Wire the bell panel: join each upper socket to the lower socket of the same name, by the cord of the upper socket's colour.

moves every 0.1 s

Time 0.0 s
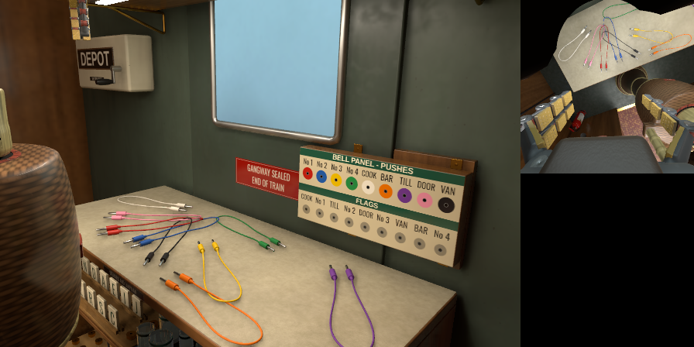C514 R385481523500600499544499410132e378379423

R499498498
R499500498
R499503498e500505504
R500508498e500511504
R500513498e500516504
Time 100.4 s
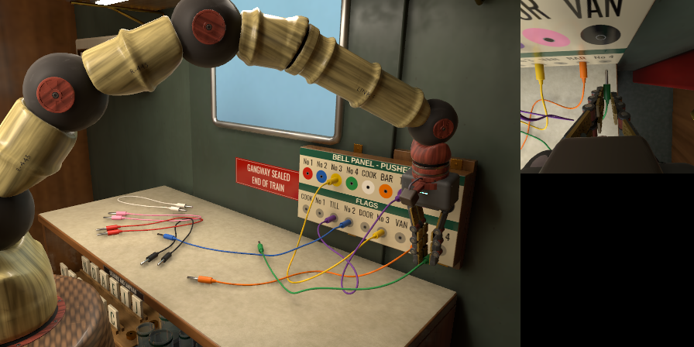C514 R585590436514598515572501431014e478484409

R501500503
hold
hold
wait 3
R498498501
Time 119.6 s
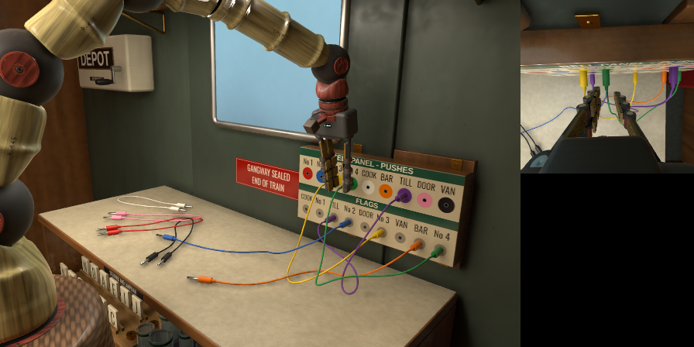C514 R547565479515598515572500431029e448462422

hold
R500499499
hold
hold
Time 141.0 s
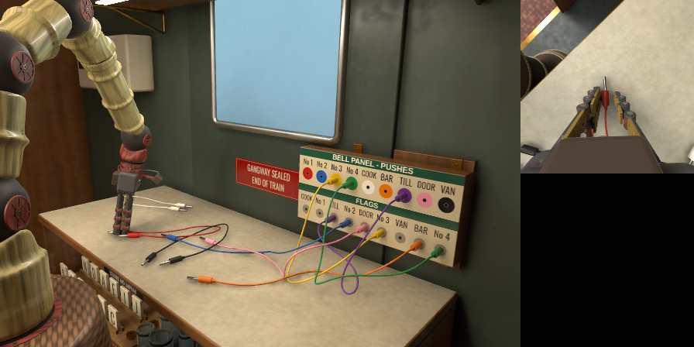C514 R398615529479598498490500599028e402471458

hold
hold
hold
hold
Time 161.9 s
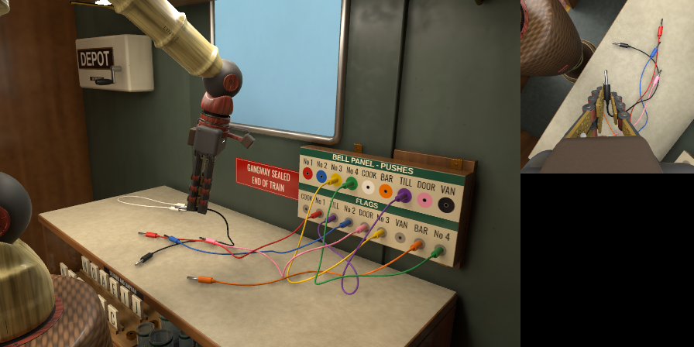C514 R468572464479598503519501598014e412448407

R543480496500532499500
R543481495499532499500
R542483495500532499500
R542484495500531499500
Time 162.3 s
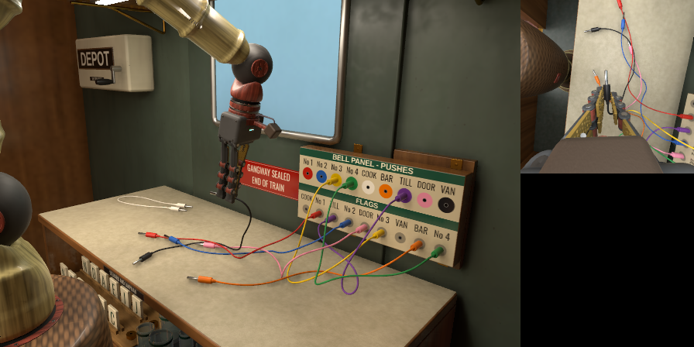C514 R486564463483598512560501580014e417448407

R542485496500531500500
R543485496500531500500
R543487496500532499500
R542488496500532499500
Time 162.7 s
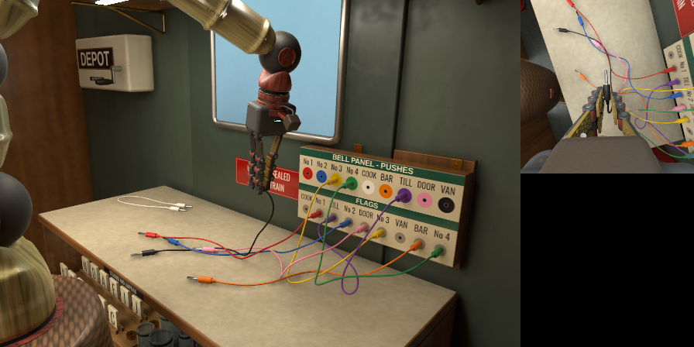C514 R503559462489598518588502547014e424449408

R542488497500532499500
R543488497500532499500
R543490497500532499500
R543491496500532499500
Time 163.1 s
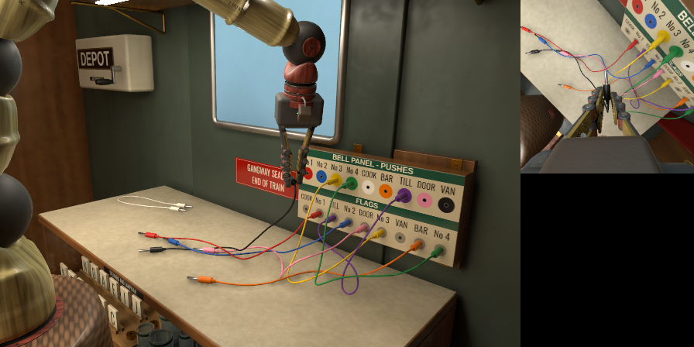C514 R521555461498598520600501504014e431451409

R543492497501532499500
R543492498501532499500
R543495498500532499500
R543498498500531499500
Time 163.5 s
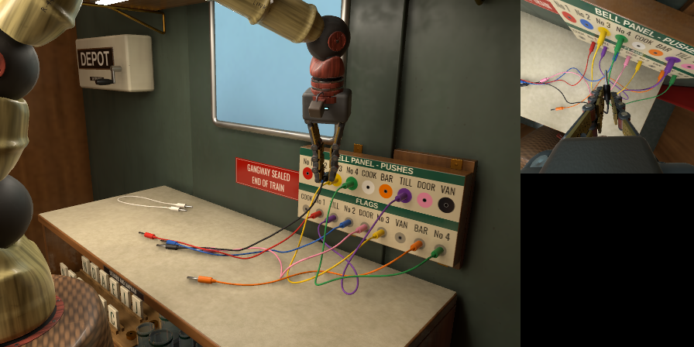C514 R538553461507598519592501461014e439454411

R541504499500529499500
R536510500500525499500
R523517501500517499500
R511523501500508499500
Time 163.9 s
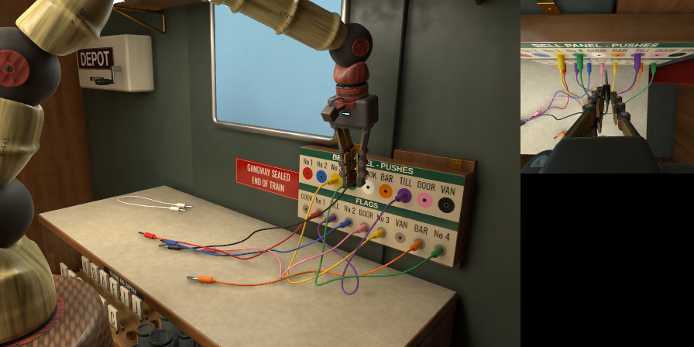C514 R553557461513598515573501432014e449460414

R503535500
R501545499
R505554496
R511553493
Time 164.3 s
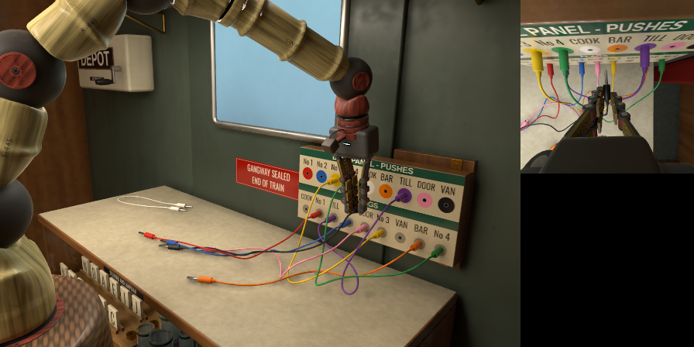C514 R555575461514598514572500431014e454465416

R517542489
R520528487
R522515485
R523509486
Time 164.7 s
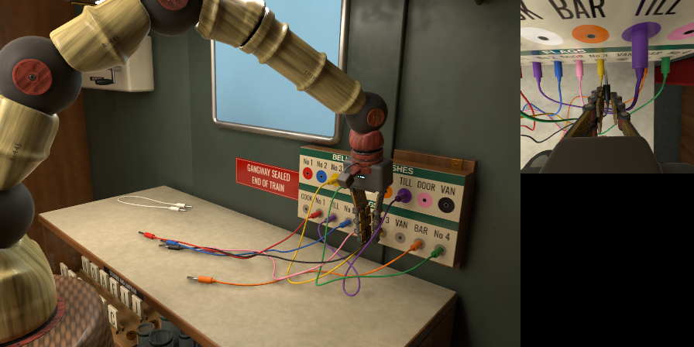C514 R563589457514598515572500431014e463472417

R520505489
R515503492
R508500496
R503498498
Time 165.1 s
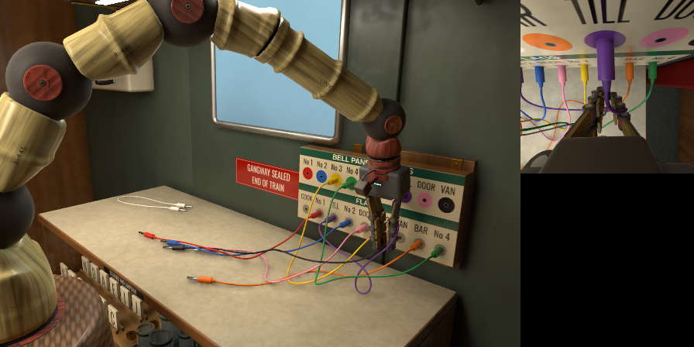C514 R569591453514598515572500431014e468476416

hold
hold
hold
hold
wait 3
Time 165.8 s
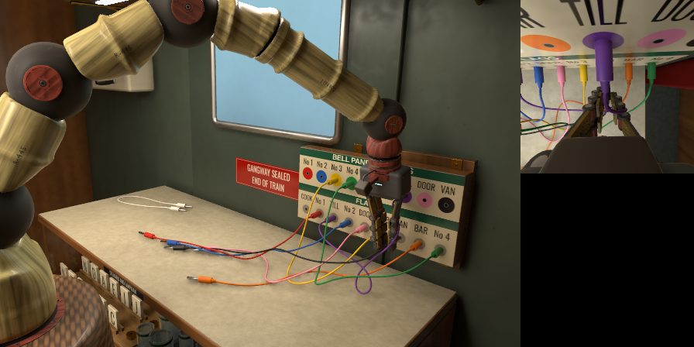C514 R570591453514598515572500431014e468476416

R501498502500501500500
R504498504499502501500
R506498506
R506498507
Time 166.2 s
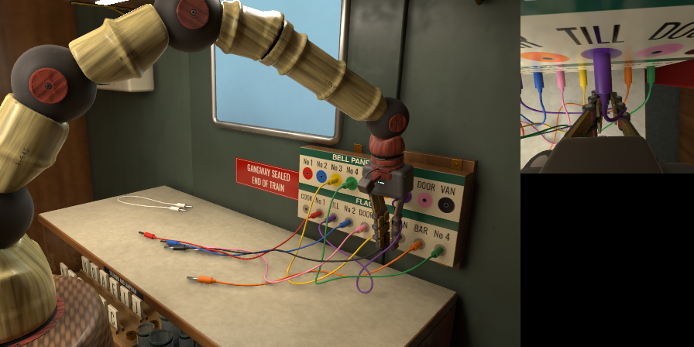C514 R572591455513598513571500430014e470478417

R504498506
R503498504
hold
R500498500
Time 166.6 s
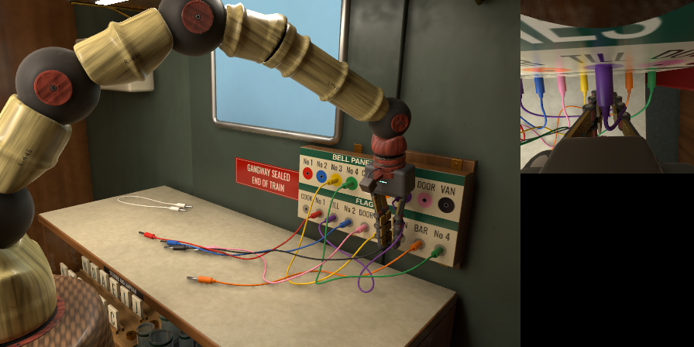C514 R573591457513598513571500430014e471479418

hold
hold
hold
hold
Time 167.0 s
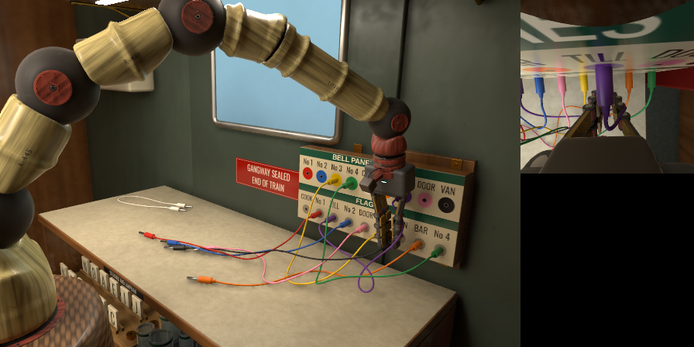C514 R573591457513598514571500430014e471479418

R500497501
R502497503
R504497505
R506497507
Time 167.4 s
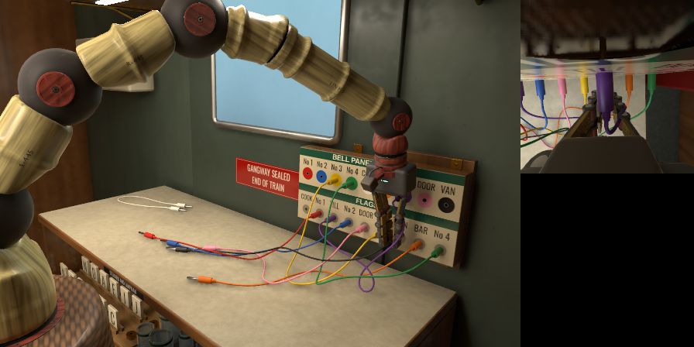C514 R574591458513598513571500430014e472480419

R507497508
R508497509
R509497510
R509497510
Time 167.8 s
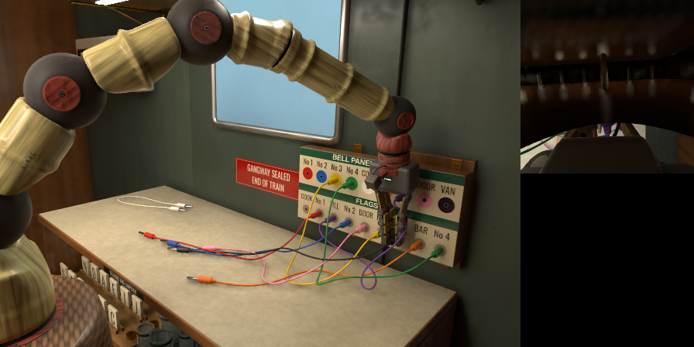C514 R576590460512598512571500430014e474483421

R508497509
R507497508
hold
R505497506
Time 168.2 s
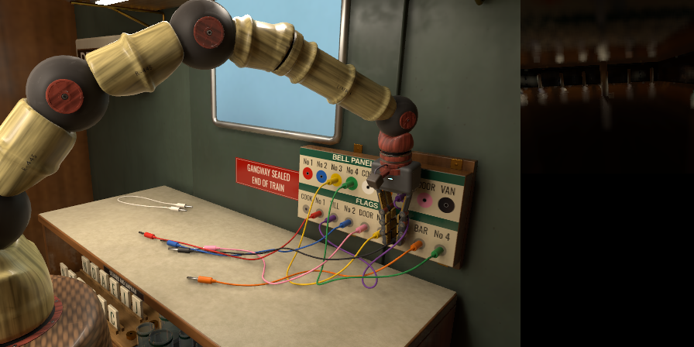C514 R577590461512599512571500430014e476485421

R503497504
R500498501
R498498500
R497499499
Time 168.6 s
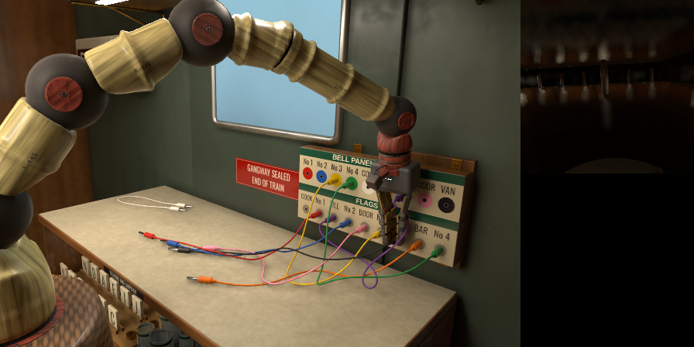C514 R577591461513598513571500430014e475484421

hold
hold
R498499499501500500514
hold
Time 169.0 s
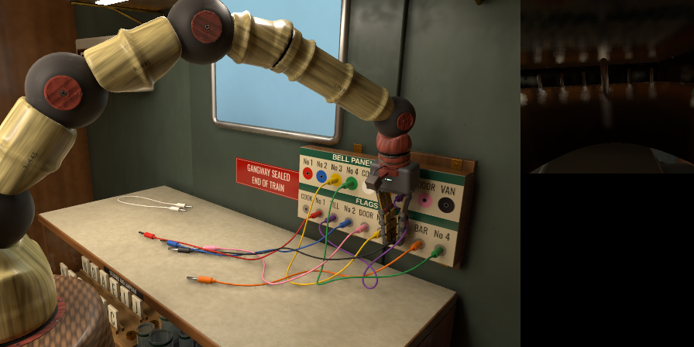C514 R577591461513598514571500430014e474483420

hold
hold
hold
hold
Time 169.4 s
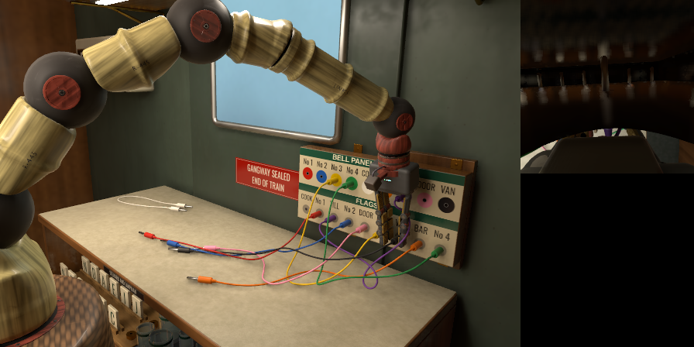C514 R576591461514598514571500430028e474482420

R499498499
hold
R499498499
R498496499
R496493497499500500500
R489489492
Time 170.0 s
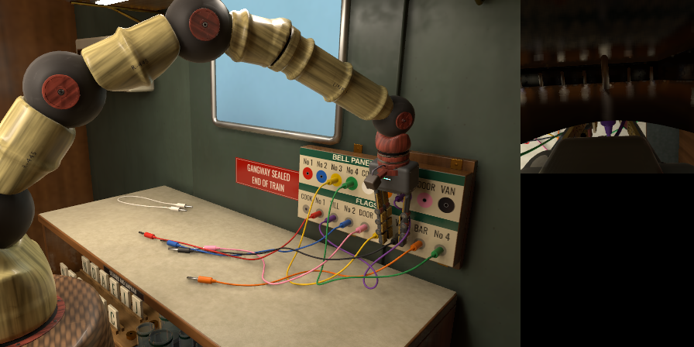C514 R576590460514598513571500430028e473481420

R480485486500500499500
R469479483
R462472485
R465463491
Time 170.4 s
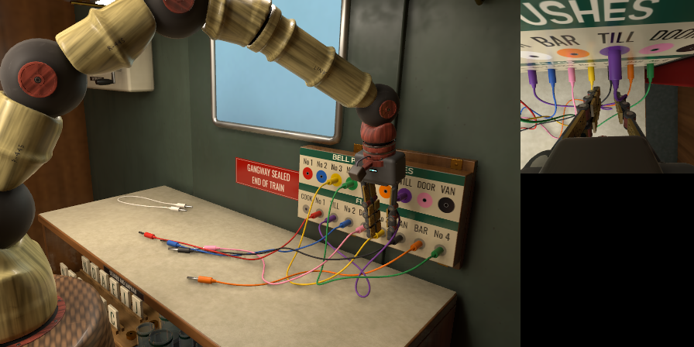C514 R565583455515598514571499430028e462471416

R475456498
R486453501500500500500
R492456502
R492463503501501501500
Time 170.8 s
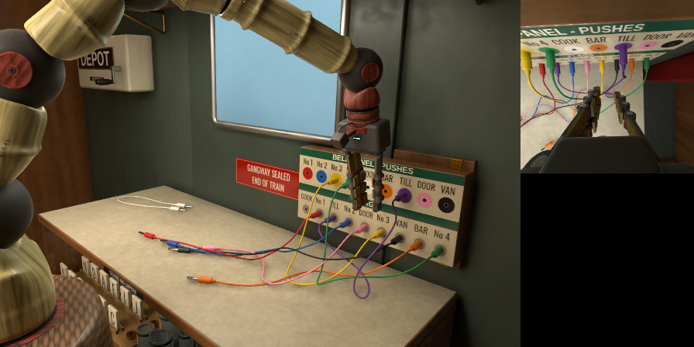C514 R558565454516598514571499429028e452462413

R488470506501502501500
R477477516501505500500
R466481528500508500500
R454488540500510500500
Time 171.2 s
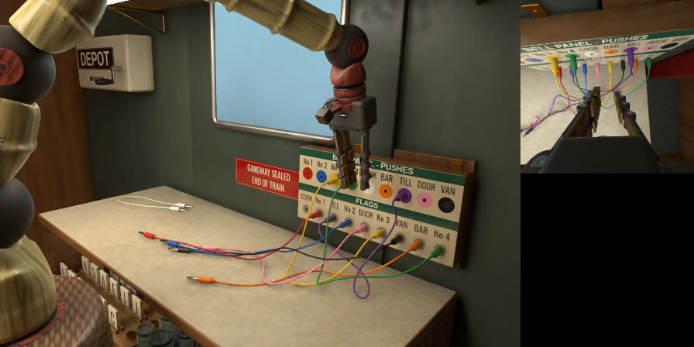C514 R550556460517598514566499425028e444457414

R449492547500512501500
R447498549500512501500
R449500549500512501500
R449504548501512501500
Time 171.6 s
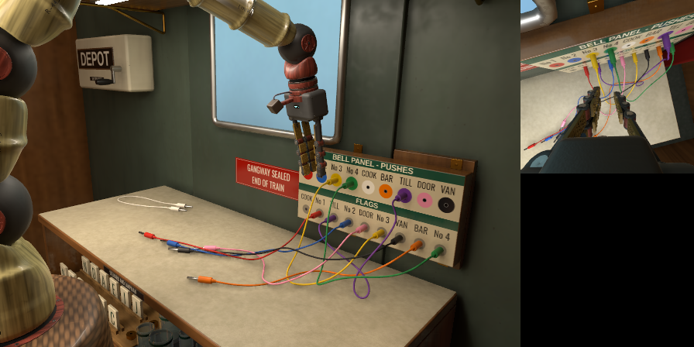C514 R530555480519598510553499415028e432453418

R449505548501513501500
R449506548501513501500
R449508549501512501500
R450510549501512501500
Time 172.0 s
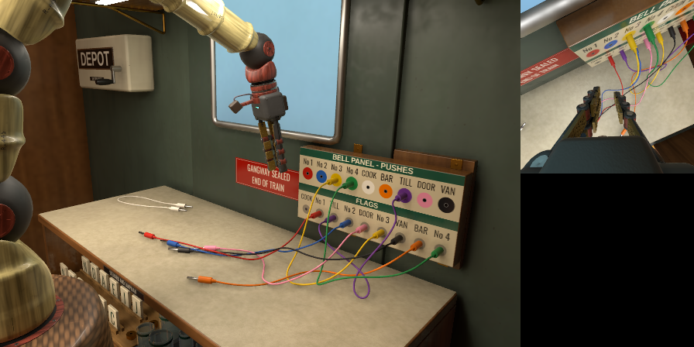C514 R509558500520598507537499407028e425453425

R450511549501512501500
R450511549501512501500
R450512549501512501500
R451513549501513501500
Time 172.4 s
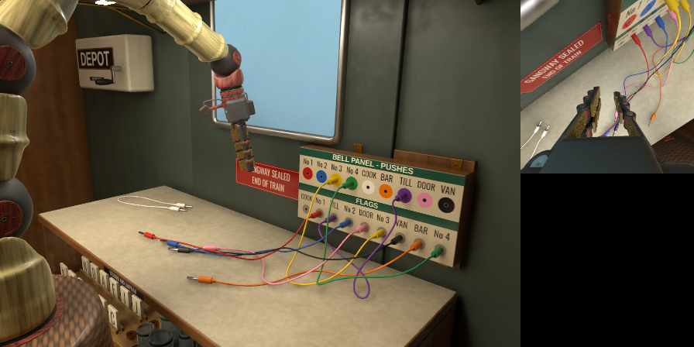C514 R489563520521598503521499402028e421456435

R452514549501513500500
R452515549501512500500
R452515549501512501500
R453516549501512501500
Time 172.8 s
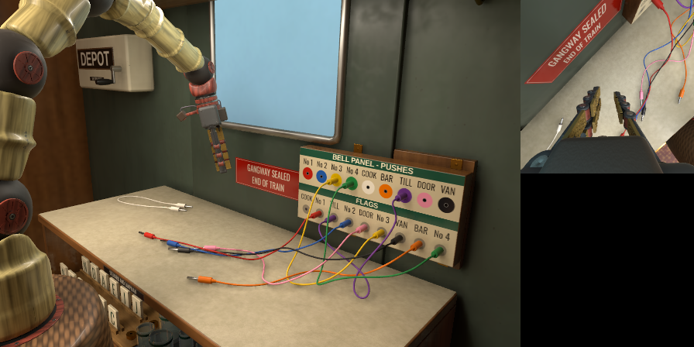C514 R470569540522598499503499400028e417462450

R454517549501512501500
R454519550502512500500
R454519550502512500500
R454521549501511501500
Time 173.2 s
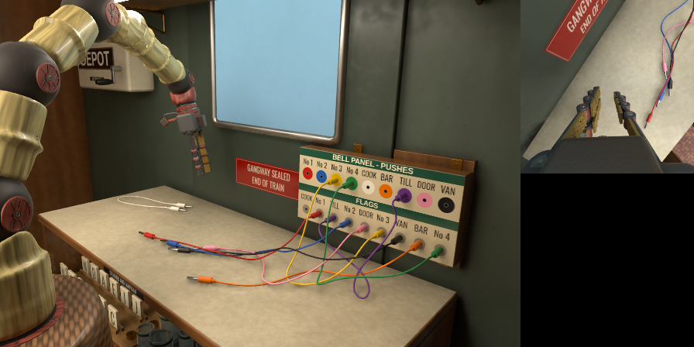C514 R451577561522598496486499401028e412473467

R456522549501511501500
R458525548501511501500
R461527546501511500500
R467527538501509500500
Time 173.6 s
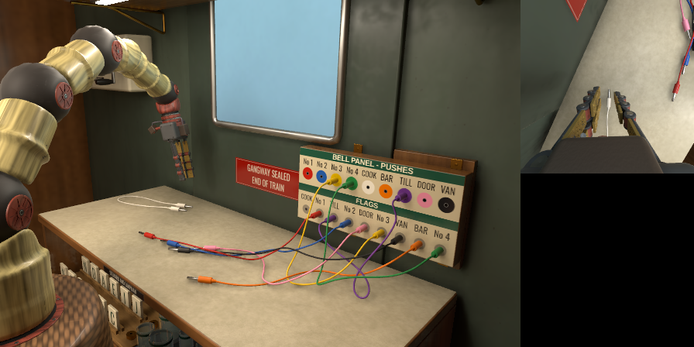C514 R434588581520598493471499404028e406491484

R474525529501507500500
R484520518502505501500
R491515510
R497509503501501500500
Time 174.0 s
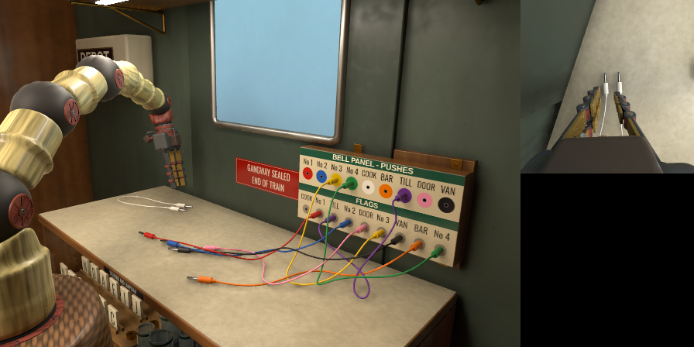C514 R426597591520598492463499407028e403504493

R499506500
R500502499
hold
hold
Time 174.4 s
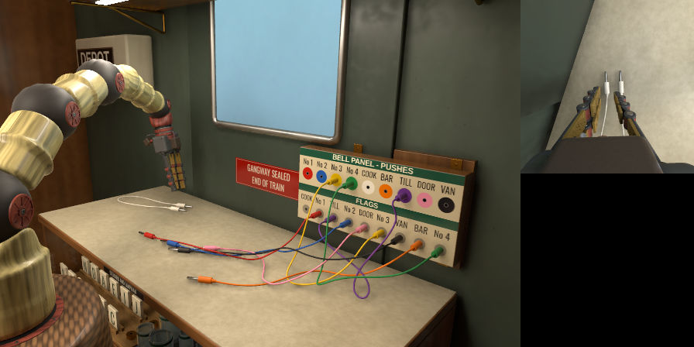C514 R426599591520598492463500407028e403506494

hold
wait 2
R500498497
hold
hold
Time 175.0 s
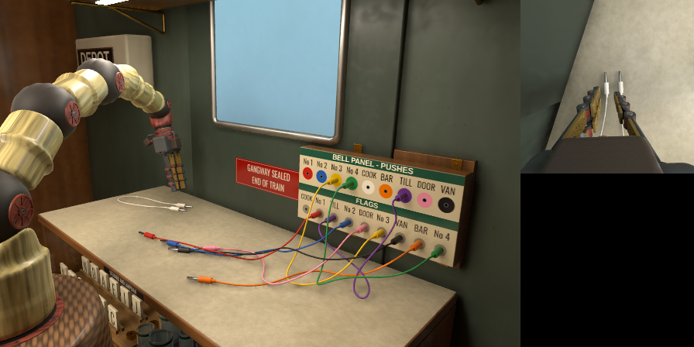C514 R426599591520598492463500407028e403506493

hold
R501501499501499500500
R502505500
R502514500500498500500
R502521500
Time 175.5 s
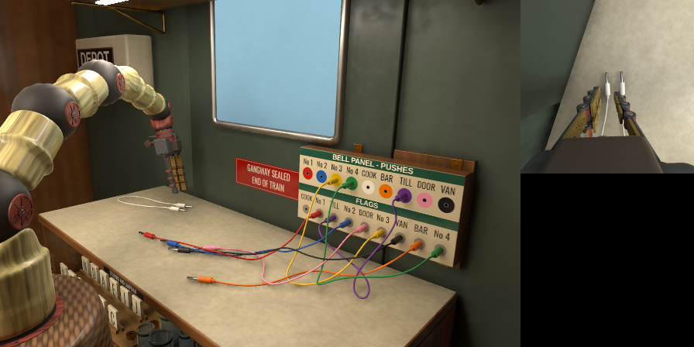C514 R427602591520598493465500406028e403507494

R501526499500499500500
R500525498
R499519498
R499514497501500500500
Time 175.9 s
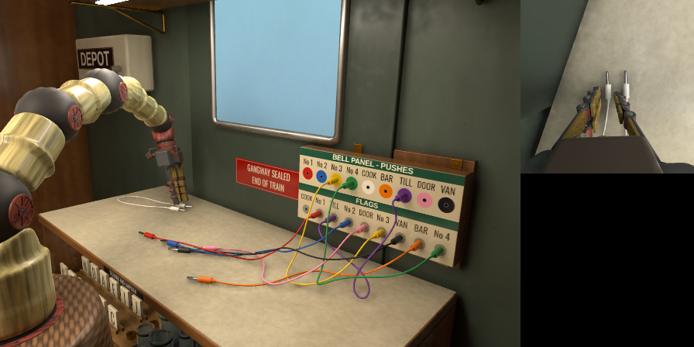C514 R427613591520598492465500406028e403512496

R500508498
R500503498
R500501498500500501472
hold
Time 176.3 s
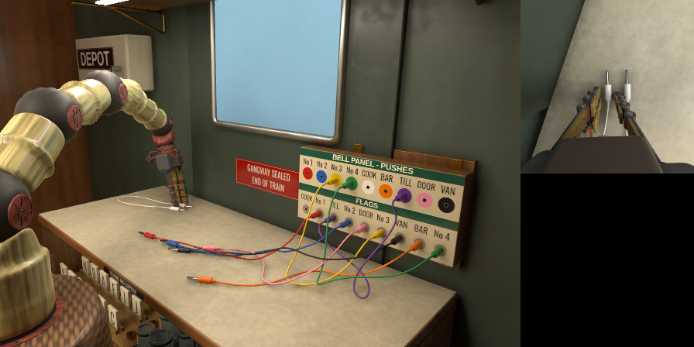C514 R427615591519598493465500406028e404513496

R500501498500500500500
hold
hold
R499500497
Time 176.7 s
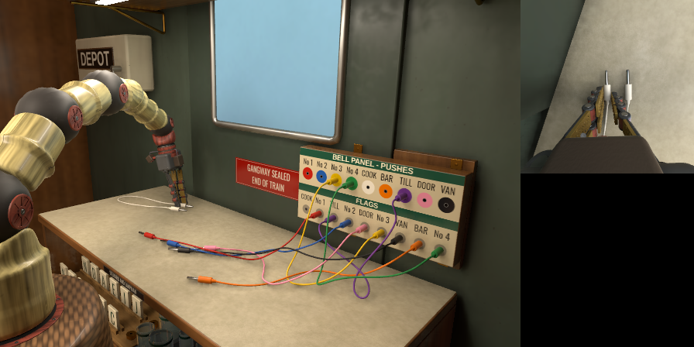C514 R428615592519598494465501406015e404513496

hold
hold
hold
hold
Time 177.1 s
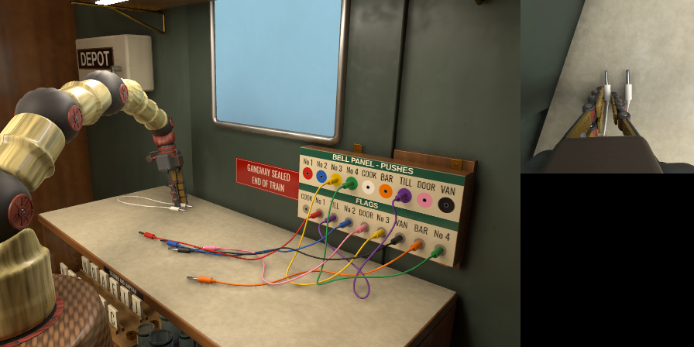C514 R428615592519598494465501406014e404513496

R499490497
R500479496500500500500
R503460493501498500500
R506448485501496500500
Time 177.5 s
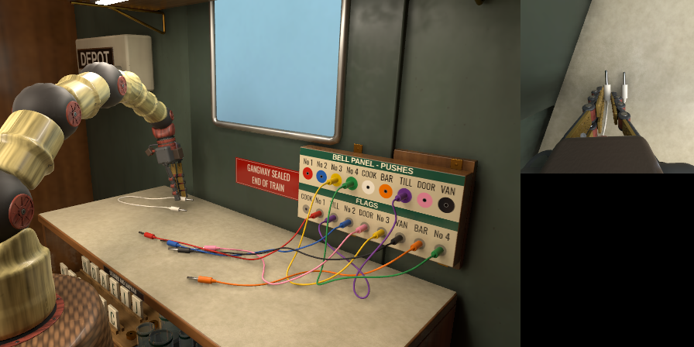C514 R428606590520598494467501406014e404508494

R511440474500493500500
R517442464499490500500
R525449456499487500500
R531456451499485500500
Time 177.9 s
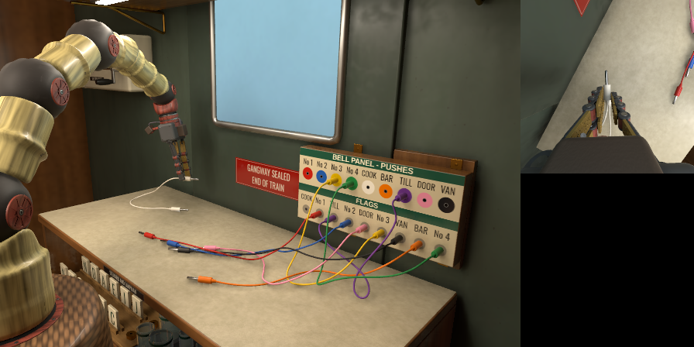C514 R436585576520598498482502402014e406486480

R536465447499483500500
R539472446499483500500
R542480445499483499500
R545484446499482499500
